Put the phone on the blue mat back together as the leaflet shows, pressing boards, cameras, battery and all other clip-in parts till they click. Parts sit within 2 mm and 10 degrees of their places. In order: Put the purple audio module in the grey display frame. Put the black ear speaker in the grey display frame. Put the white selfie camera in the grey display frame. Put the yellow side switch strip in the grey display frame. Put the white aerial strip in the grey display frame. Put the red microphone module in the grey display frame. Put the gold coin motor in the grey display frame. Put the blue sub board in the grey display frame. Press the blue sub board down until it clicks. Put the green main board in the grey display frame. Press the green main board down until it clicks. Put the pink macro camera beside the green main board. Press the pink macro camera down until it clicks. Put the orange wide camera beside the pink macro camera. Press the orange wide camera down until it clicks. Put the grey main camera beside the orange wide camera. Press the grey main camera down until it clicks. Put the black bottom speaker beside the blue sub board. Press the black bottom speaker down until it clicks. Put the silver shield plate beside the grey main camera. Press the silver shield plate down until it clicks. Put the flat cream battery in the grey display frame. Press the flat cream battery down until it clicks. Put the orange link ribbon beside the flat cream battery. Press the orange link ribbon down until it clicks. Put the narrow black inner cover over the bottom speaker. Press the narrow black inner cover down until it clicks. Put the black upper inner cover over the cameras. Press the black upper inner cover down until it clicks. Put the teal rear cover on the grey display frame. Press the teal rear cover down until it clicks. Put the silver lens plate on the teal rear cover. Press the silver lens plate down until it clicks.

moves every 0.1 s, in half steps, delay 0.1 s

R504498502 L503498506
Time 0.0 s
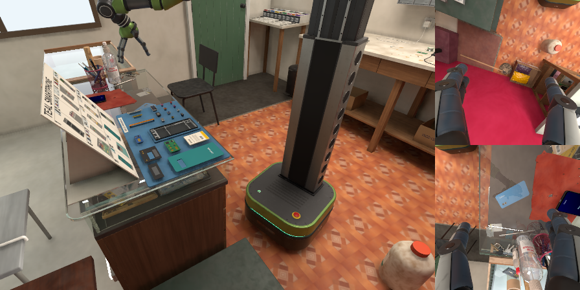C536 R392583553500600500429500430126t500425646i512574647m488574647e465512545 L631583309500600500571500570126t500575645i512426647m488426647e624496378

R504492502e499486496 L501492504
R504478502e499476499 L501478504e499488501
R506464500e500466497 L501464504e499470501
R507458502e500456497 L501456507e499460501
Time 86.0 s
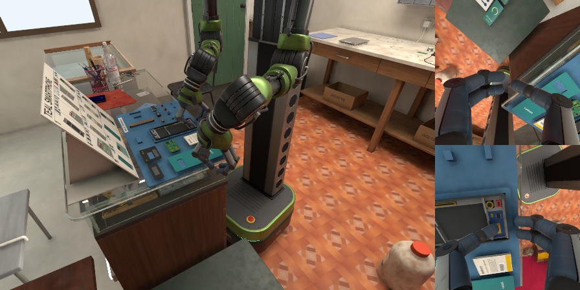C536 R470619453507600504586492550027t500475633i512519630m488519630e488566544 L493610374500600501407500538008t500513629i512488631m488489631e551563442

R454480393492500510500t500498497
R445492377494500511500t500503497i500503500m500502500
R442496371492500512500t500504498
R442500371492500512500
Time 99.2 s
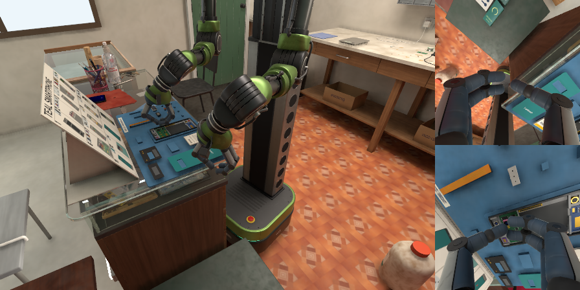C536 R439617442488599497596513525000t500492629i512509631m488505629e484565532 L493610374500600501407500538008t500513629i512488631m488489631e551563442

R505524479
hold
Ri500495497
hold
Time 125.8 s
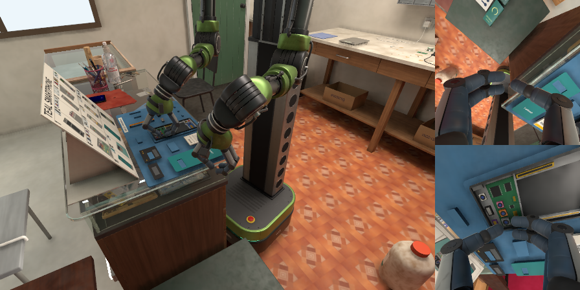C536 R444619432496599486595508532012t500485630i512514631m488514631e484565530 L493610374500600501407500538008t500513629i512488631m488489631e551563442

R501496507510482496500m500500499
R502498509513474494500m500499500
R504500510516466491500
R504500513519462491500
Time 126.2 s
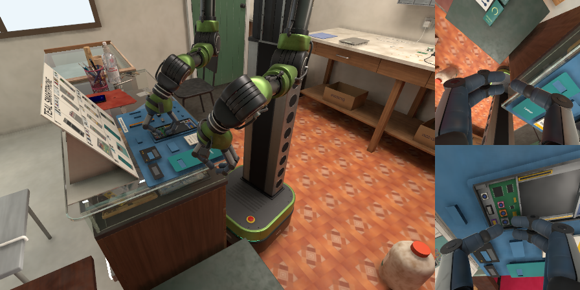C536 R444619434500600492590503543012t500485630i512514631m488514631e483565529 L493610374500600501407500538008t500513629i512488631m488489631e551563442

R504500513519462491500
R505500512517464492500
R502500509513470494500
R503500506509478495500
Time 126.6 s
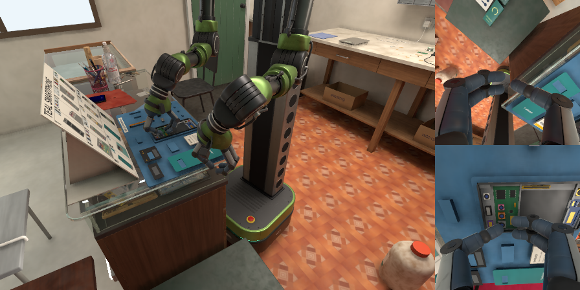C536 R445620435505600503580494560012t500485630i512514631m488514631e482564527 L493610374500600501407500538008t500513629i512488631m488489631e551563442

R503504506506486497500
R501506504
R501510504501498499500
R500514506
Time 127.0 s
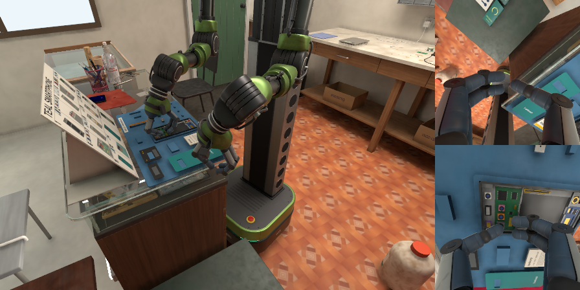C536 R445620436506600505576492565011t500486629i512514631m488514631e482564526 L493610374500600501407500538008t500513629i512488631m488489631e551563442

R500518506
R501522507
R501520507t500498503
Rt500496504
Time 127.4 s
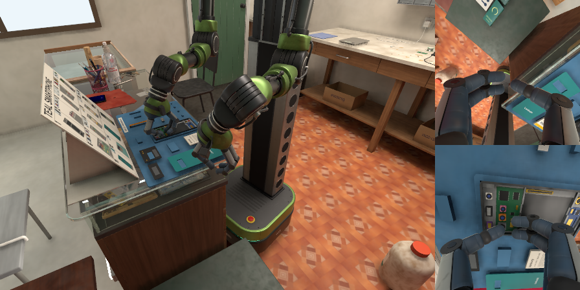C536 R445621435506600505576492565009t500488626i512514631m488514631e482564526 L493610374500600501407500538008t500513629i512488631m488489631e551563442

hold
Rt500495505
Rt500494506
Rt500493506
R502508509t500493507
R504496507t500492507
R501480513t500492507
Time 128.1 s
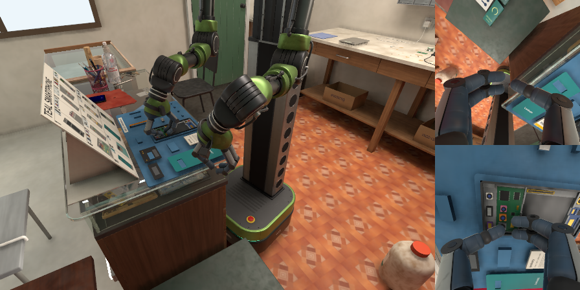C536 R445621435506600505576493565009t500488627i512514631m488514631e482564526 L493610374500600501407500538008t500513629i512488631m488489631e551563442

R496464525500502500500t500492506
R483460553498506504500t500490504i500503500m500503500
R470468589494512508500t500497499
R460480623492518512500t500502496m500503500
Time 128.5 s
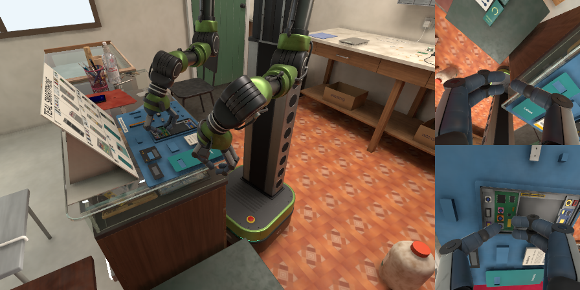C536 R444617438506600505577492564018t500479634i512514631m488514631e482565529 L493610374500600501407500538008t500513629i512488631m488489631e551563442

R455492641491520514500t500504496
R454498645491520514500t500503497
R452504644491520514500
R458516623492518512500
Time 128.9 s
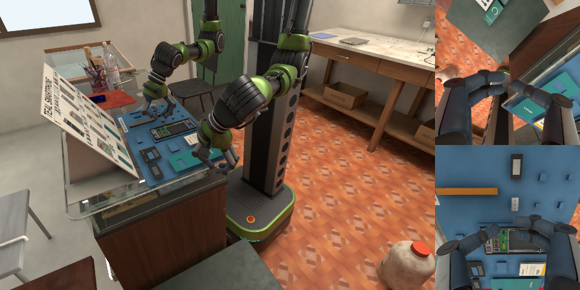C536 R436615461499600499583502555019t500481630i512517631m488517631e491566550 L493610374500600501407500538008t500513629i512488631m488489631e551563442

R470536589
R483542553
hold
hold
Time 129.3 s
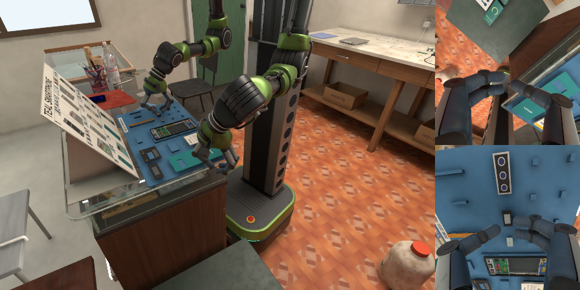C536 R431619474495600496587506550018t500481629i512517631m488517631e496565557 L493610374500600501407500538008t500513629i512488631m488489631e551563442

hold
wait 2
R501500501
hold
hold
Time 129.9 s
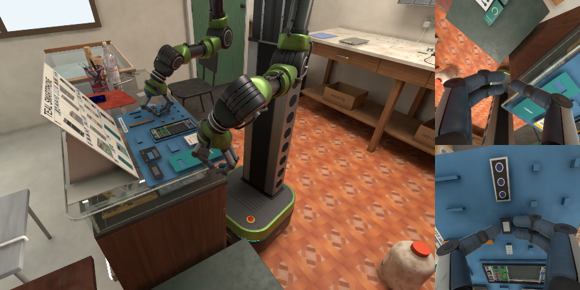C536 R431621475494600497587507549018t500481629i512517631m488517631e497565558 L493610374500600501407500538008t500513629i512488631m488489631e551563442

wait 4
Rt500505500i500495500m500495500
hold
Rt500505500i500495500m500495500
Rt500505500i500495500m500494500
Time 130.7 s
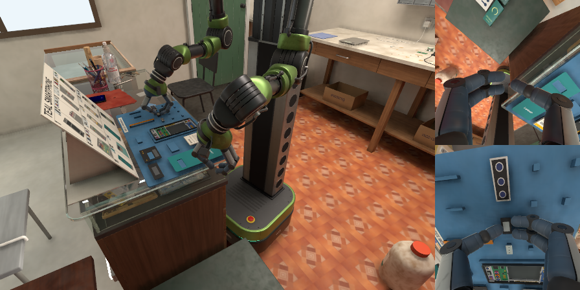C536 R431621475494600497587507549011t500485629i512513631m488513631e497565558 L493610374500600501407500538008t500513629i512488631m488489631e551563442

Rt500505500i500495500m500494500
Rt500505500i500498500m500499499
Rt500501499m500498498
Rt500503497i500497497m500496497
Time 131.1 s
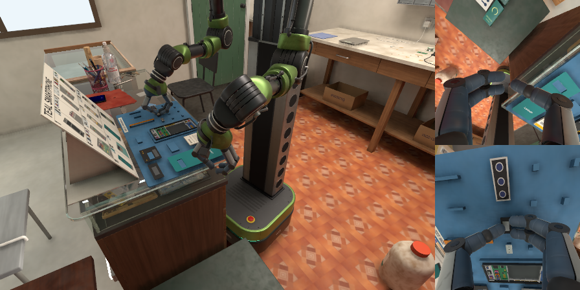C536 R431621475494600497587507549006t500488630i512511632m488511632e497565558 L493610374500600501407500538008t500513629i512488631m488489631e551563442

R503490500t500503497
R509470498i500497498
R528458483501500499500
R558460463502500496500m500497499
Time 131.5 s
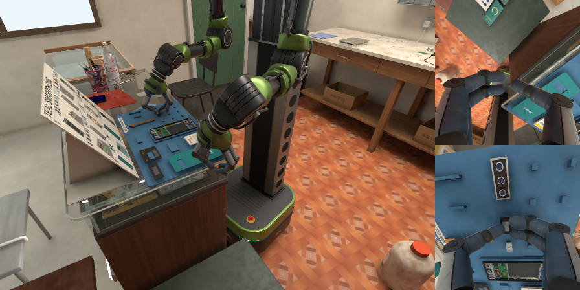C536 R432619474494600497587507549006t500487630i512511631m488511631e497565558 L493610374500600501407500538008t500513629i512488631m488489631e551563442

R586474446503500494500
R602486434503498492500
R609494430503498492500
R611498429505498490500
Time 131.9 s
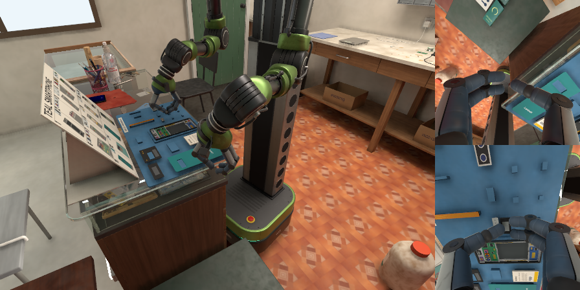C536 R446615465497600499587503550006t500487630i512511631m488511631e492565556 L493610374500600501407500538008t500513629i512488631m488489631e551563442

R611500429505500490500
R609504430505500490500
R593514442
R568528459
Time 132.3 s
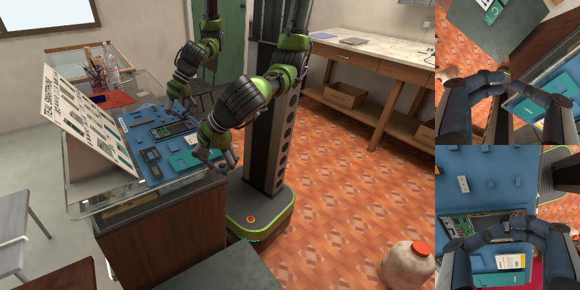C536 R461615455501600501587499550006t500487630i512511631m488511631e488566550 L493610374500600501407500538008t500513629i512488631m488489631e551563442

R539532478
R519524491
hold
hold
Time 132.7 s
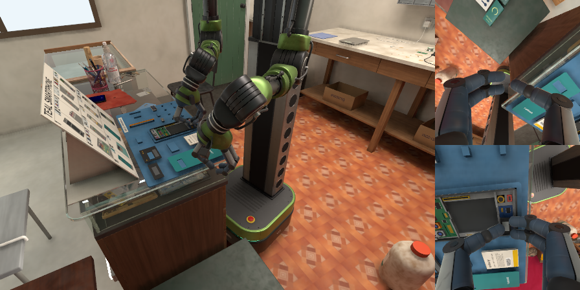C536 R468619450502600502586497550006t500487630i512511631m488511631e488566545 L493610374500600501407500538008t500513629i512488631m488489631e551563442

hold
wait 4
R501502504497500503500
R503502503496500504500
R503502503
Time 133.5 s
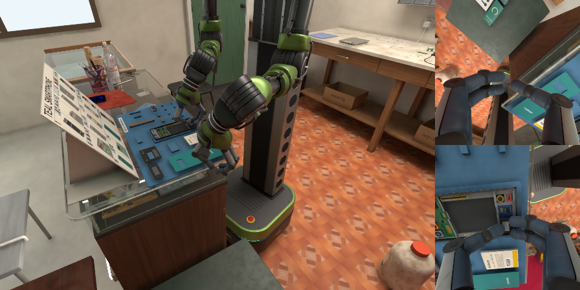C536 R468620451502600501586498550006t500487630i512511631m488511631e488566545 L493610374500600501407500538008t500513629i512488631m488489631e551563442

hold
hold
R500500503
Rt500505497i500498499
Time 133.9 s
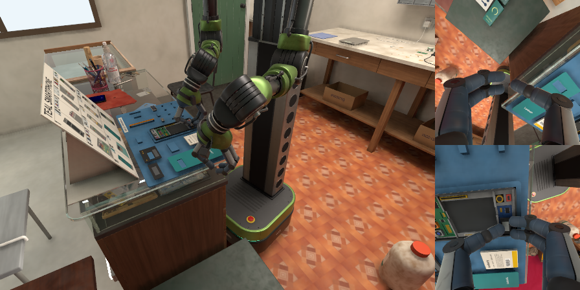C536 R468620450501600500586499550006t500487630i512511631m488511631e488566546 L493610374500600501407500538008t500513629i512488631m488489631e551563442

hold
Rt500502498i500499499m500499499
Rt500500501i500499500m500499500
Rt500498501i500501500m500501500
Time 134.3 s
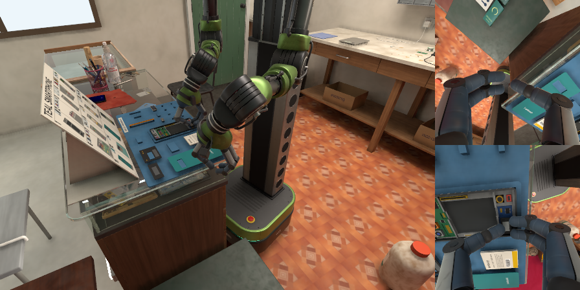C536 R468620451501600500586499550007t500487629i512511631m488511631e488566546 L493610374500600501407500538008t500513629i512488631m488489631e551563442

Rt500496500i500503500m500503500
Rt500497500m500504500
hold
hold
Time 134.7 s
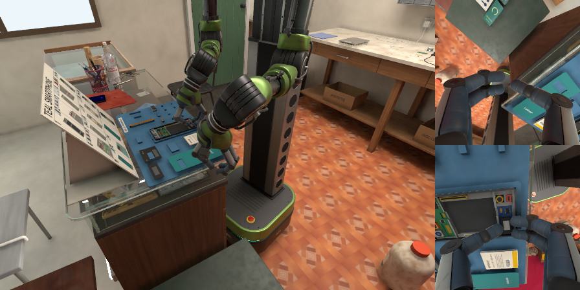C536 R468620451501600500586499550013t500484630i512514631m488514631e488566546 L493610374500600501407500538008t500513629i512488631m488489631e551563442

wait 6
Rt500496500i500505500m500504500
R503498503
R504498504
R508498506502502496500
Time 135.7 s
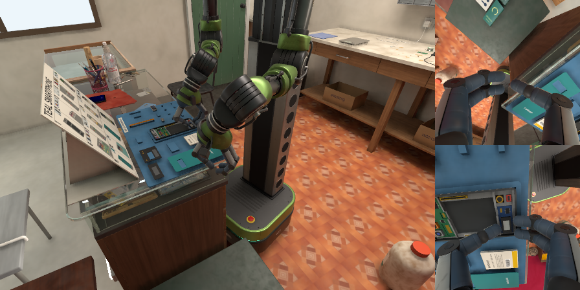C536 R469620451501600500586499550020t500481630i512518631m488518631e488566546 L493610374500600501407500538008t500513629i512488631m488489631e551563442

R514498509505502493500m500501499
R517498509506500489500
R517498509508500490500
R514500509506500492500
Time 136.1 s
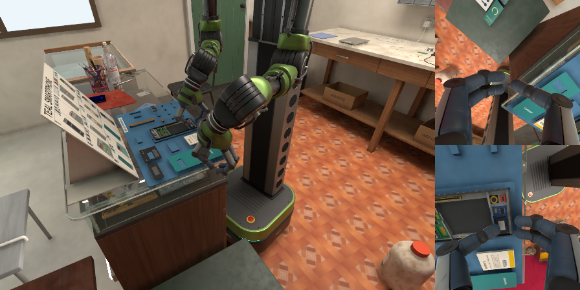C536 R471620452505600502587494550022t500480630i512519631m488519630e488566546 L493610374500600501407500538008t500513629i512488631m488489631e551563442

R508502506
R505506506
R501510504
R500514503t500499500
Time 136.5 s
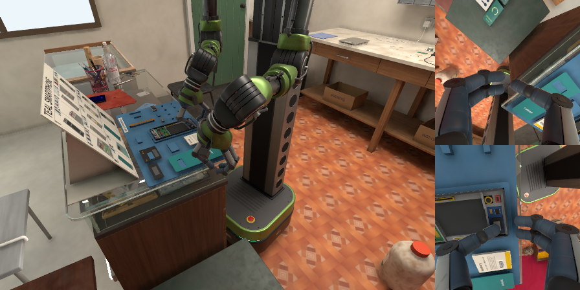C536 R472620452507600504587492549022t500480630i512519631m488519630e488566545 L493610374500600501407500538008t500513629i512488631m488489631e551563442

R498520504
R500522506
hold
R501518507t500496503
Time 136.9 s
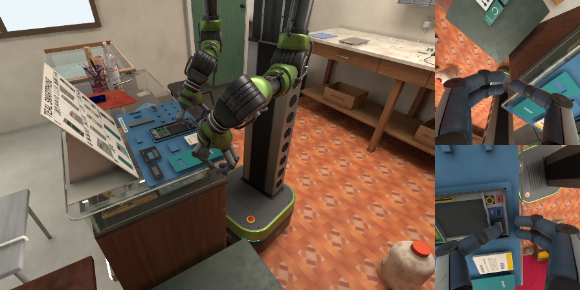C536 R471621452507600503587493550020t500482626i512519631m488519630e488566545 L493610374500600501407500538008t500513629i512488631m488489631e551563442

Rt500496504
Rt500495505
Rt500494506
Rt500493507
R504508507
R508496506t500492507
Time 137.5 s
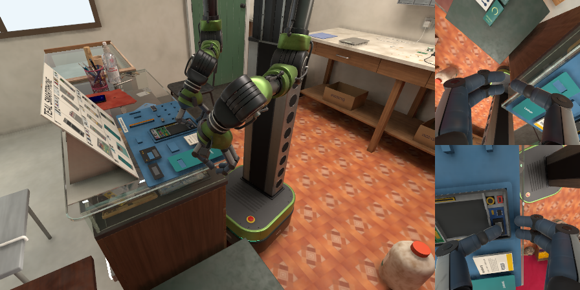C536 R471621452506600503587493550019t500483627i512519631m488519630e488566545 L493610374500600501407500538008t500513629i512488631m488489631e551563442

R501482507t500491507
R490466509500500500500t500492506
R461462517498500504500t500500501i500499499
R427468526494500508500t500511494i500495498m500496499
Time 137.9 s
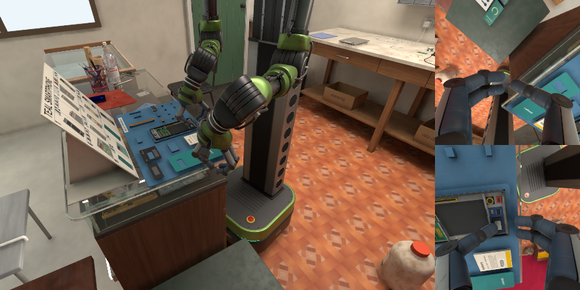C536 R470617453506600503587493550026t500476633i512519631m488519630e488566546 L493610374500600501407500538008t500513629i512488631m488489631e551563442

R399480535491500514500t500519488i500490495m500490496
R381490541491500517500t500504497i500499500m500499500
R376498542491500519500t500506497i500496499m500495498
R375506544491500519500t500495504i500502502m500501502
